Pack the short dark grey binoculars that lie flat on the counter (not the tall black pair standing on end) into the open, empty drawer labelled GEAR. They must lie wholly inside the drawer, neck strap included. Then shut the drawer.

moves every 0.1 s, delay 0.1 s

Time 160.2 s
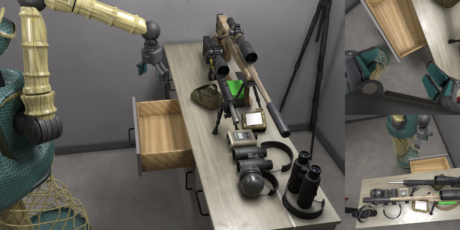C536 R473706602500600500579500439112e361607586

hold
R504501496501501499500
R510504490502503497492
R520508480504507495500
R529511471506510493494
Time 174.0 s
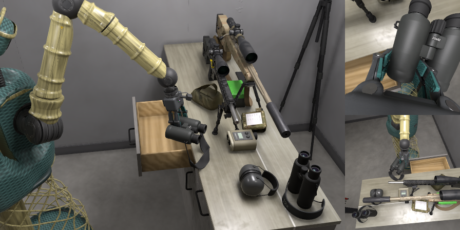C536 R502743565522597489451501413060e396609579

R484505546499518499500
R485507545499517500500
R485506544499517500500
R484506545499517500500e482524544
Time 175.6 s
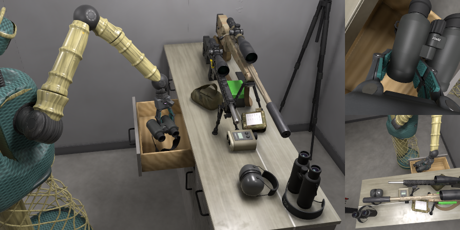C536 R487793625512597478410501457060e402648631

R504537527e512537522
R505536527e511539522
R504535526e509538520
R503530522e508533516
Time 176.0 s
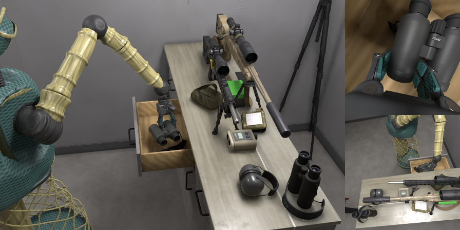C536 R489810637512597478410501457060e407664639

R502524518e506528513
R502516512e504521510
R501511507e503516507
R500508504e502512505
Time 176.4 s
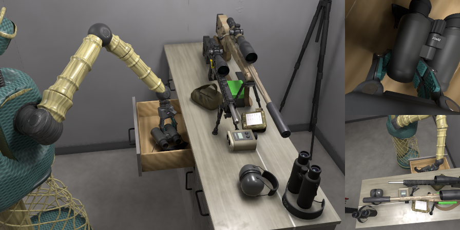C536 R491821644512597478410502457060e409672643

R499507502e501512505
R500503501e500508504
R500500501e498505504
Re497504504
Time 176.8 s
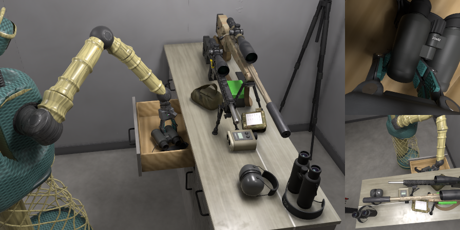C536 R491823645511597478410500457060e411674643

Re497504503
Re497504503
Re497504503
Re497504503
Re497504503
Re497504503
Re497504503
R500497500499500499500
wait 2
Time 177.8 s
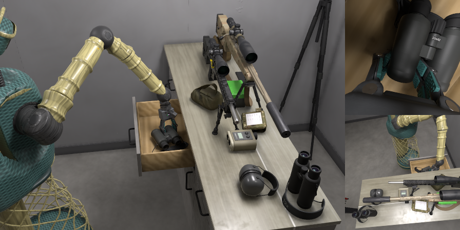C536 R491823645511597478410500456060e410674643

R499498500499500499500
hold
R499497500499500499500
hold
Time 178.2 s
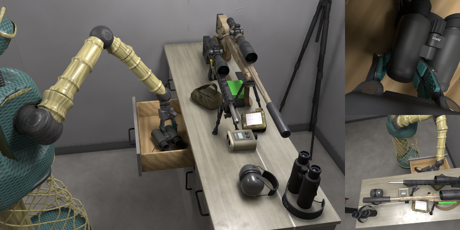C536 R491823645512597478410501456060e410674643

hold
R500498500
R500500500500500501510
R500500500500500501505
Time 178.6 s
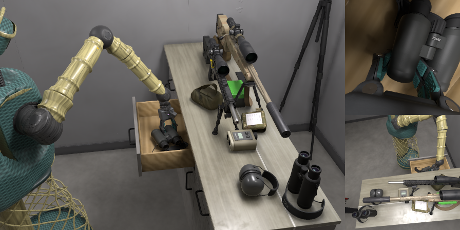C536 R491823645511597479410501456062e411673643

hold
hold
R499496500499501500500
R499486499
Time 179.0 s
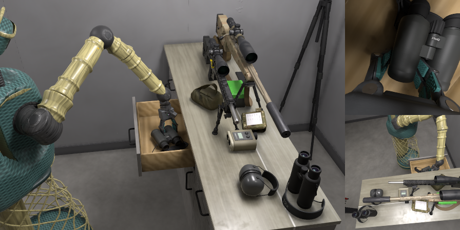C536 R491823645511597478410500457065e410673643

R497474499
R493463499499497499500
R489459498497493497495e477468491
R485461497496489495500e475464488
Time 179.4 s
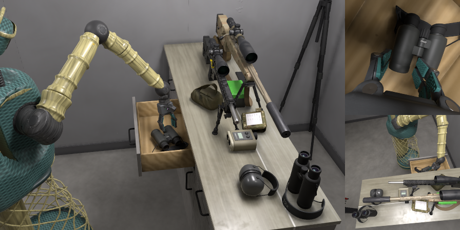C536 R488809645514596477412501453065e403663640

R483466496494485494490e473467489
R482473497493483494500e472474493
R484482498495486495500e479480493
R491492499497493497500e498485490
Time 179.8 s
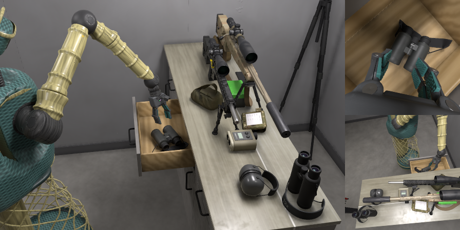C536 R481797644528592474425504434055e392650636

R498498499e515489486
Re521490484
Re522491483
Re522491483
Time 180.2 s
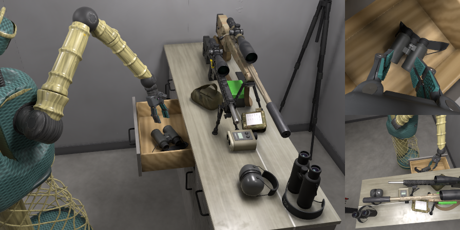C536 R480796643529592473426504433055e399646630

Re522492482
Re523493482
Re524494481
Re525494480
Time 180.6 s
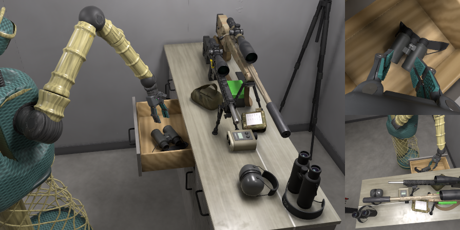C536 R480796643529592473426504433055e409643622

R495495500499496499495e509493487
R489488498497489496500e480489501
R482483497495484494489e458488511
R478481497494482493500e448489515
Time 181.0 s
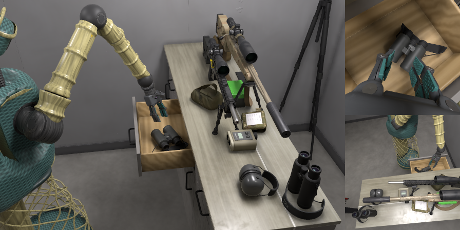C536 R476792643538589474437504423044e403639621

R483486498495486494500e462492509
R493494499e491494498
Re513495490
R502501499e521496486
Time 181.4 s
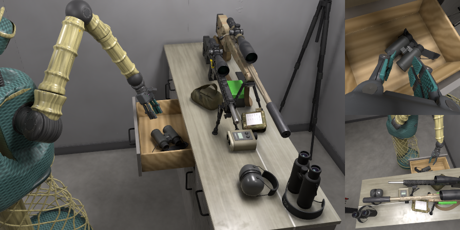C536 R472788642546586476447504415044e396635621

Re522496485
R499499500500500500495e521496485
R493495499499495498500e501494492
R484490498497488496500e476491501
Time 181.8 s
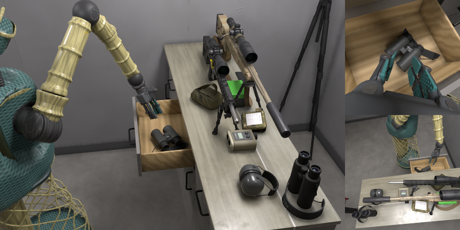C536 R471788642547585477450504414039e402633616

R483490499497488496500e477491502
R490494500e498495496
Re513498490
Re519499488
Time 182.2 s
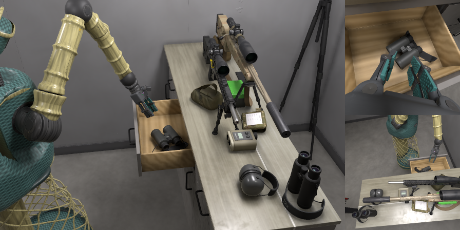C536 R467785642552583479459503409039e398631615

R495498500499497499494e506497493
R482492500497489496500e475494505
R472490500497483494491e447493515
R466492500497482494500e447493512
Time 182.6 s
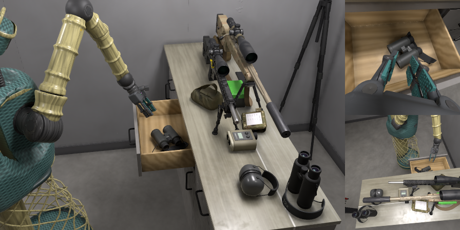C536 R460783642559580485473502404025e390628616

R463495499498482494493e469492500
R461500500499482495500e498490488
R459502501500481496492e523491481
R456503503500481496500e538495479
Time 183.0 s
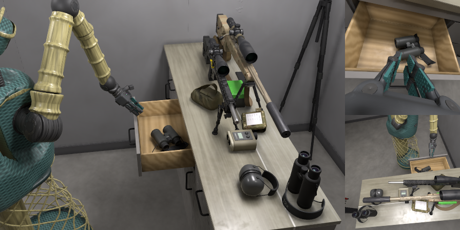C536 R443782642567574501501501400009e386625612

R455505504500481496500e547503483
R457509503500481496497e553514492
R465518503501483496491e548526508
R479530503501487496500e535538527
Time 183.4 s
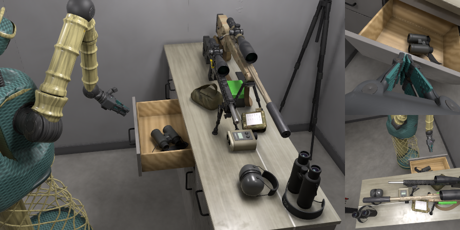C536 R425786643569570520528501404000e405630610

R490539502501490495500e539551533
R500541501501493496500e549557526
R509538501501495497500e549554515
R517525501501497498500e546539499
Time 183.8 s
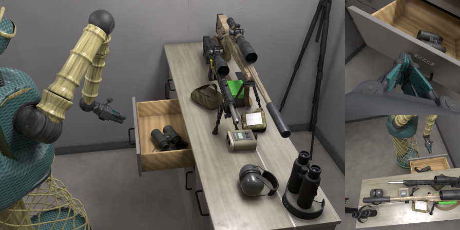C536 R424803645570565529539500408000e423652621

R522511502e545524482
R526502503e549516469
R530501502e553518460
R537501504e549516456
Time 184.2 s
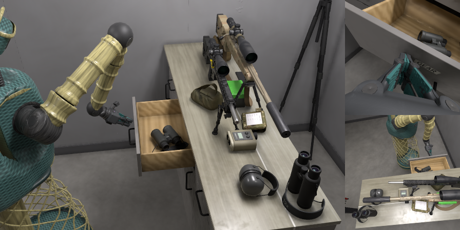C536 R435806646570565530540500408000e444661609

R545501505e535508461
R550500506
R554500507
R556500508
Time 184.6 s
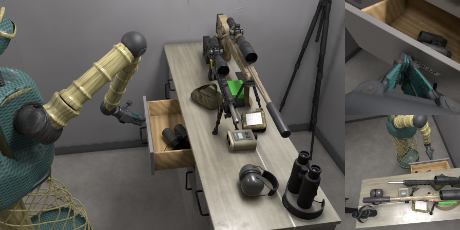C536 R455806648570565530540500408000e456662594

R557499507
R557499507e509498479
R558499507
R555499507
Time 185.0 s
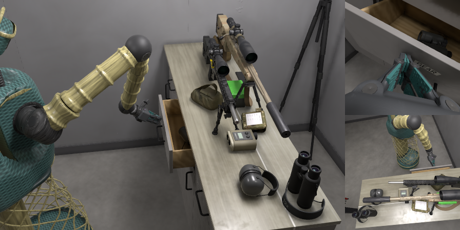C536 R479806651570565530540500408000e461662584

R552499507
R544499506
R533498505e503502496
R524498504e501501499
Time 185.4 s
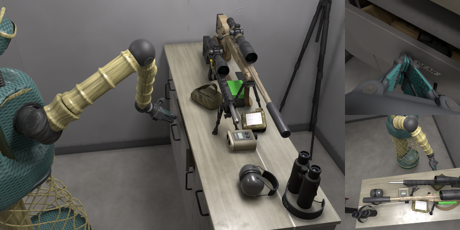C536 R498806653570565530540500408000e464663579

R519498503e502502498
R513499502e502502498
R507499501e501501499
Re500501501
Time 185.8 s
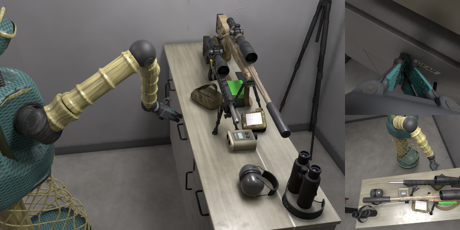C536 R505806654570565530540500408000e465664578

hold
hold
hold
hold
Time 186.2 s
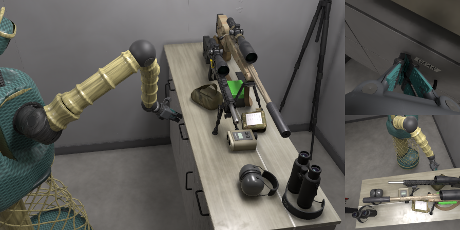C536 R504806654570565530539500408000e465664578

hold
hold
hold
hold
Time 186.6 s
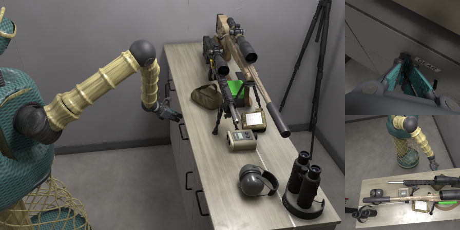C536 R504806654570565530539500408000e465664579

hold
R491499499500500500510
R481497498500500500530
R469493496500501500500
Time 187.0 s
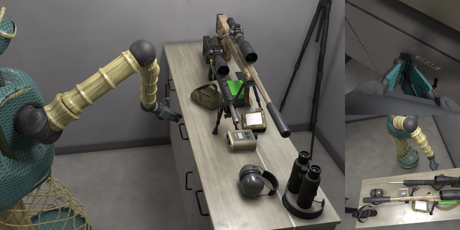C536 R500806654570565530540500408014e464663579

R460488495500502501540e488485506
R457481495499503502530e482477507
R459477495498505504539e479473505
R464476495498506504500e479473502
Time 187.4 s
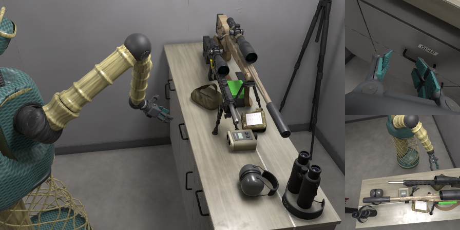C536 R483798652569567526535500406073e457654581

R471479496498505504517e481477500
R480485497499504503500e486483500
R487490499499502502500
R494495500499501501500
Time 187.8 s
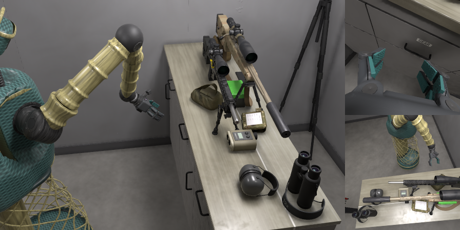C536 R474791650568570521530500405090e451647581

hold
hold
hold
hold
R500500500
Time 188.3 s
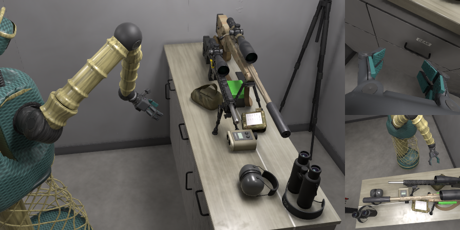C536 R473791650568571521530500405090e451646581

R501501500
hold
hold
hold
hold
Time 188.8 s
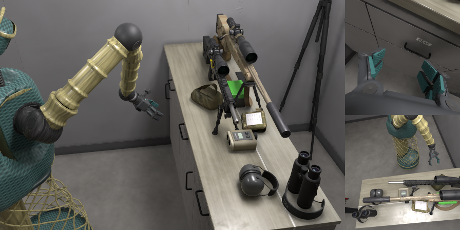C536 R474791650568571521530500405090e451646581

hold
hold
hold
hold
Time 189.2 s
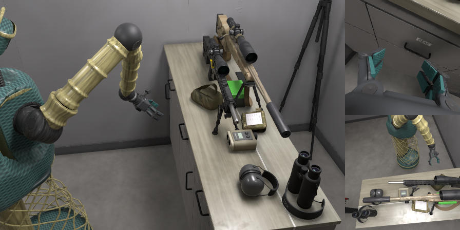C536 R474791650568571521530500405090e451646581

hold
hold
hold
hold
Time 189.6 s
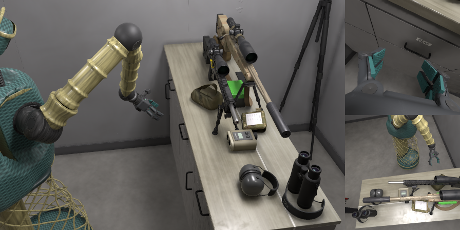C536 R474791650568571521530500405090e451646581

done
